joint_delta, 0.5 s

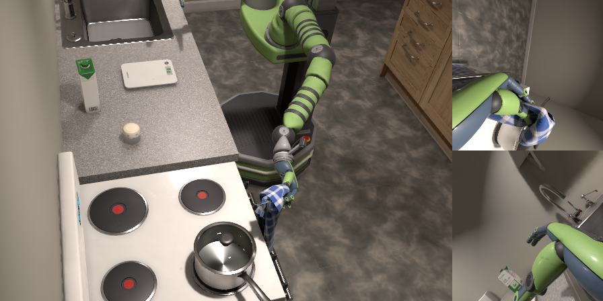R joints 0 43 10 142 -19 -92 55, 562 -3 1104, 48 88 2, 85 -47 22, 118, tips 15 -28 141, 23 110 144, 6 110 144. L joints 88 63 60 50 28 -27 54, 434 1139 1057, 65 73 21, 38 -55 75, 3, tips 8 -30 146, 24 -43 145, 7 -53 145. Torso joints 511. Camera 905 1990 2214, -23 -66 -71, -96 26 7

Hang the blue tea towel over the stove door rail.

R500500500500500499500500 L446543467428530530459497t509468496i492521488m499514492
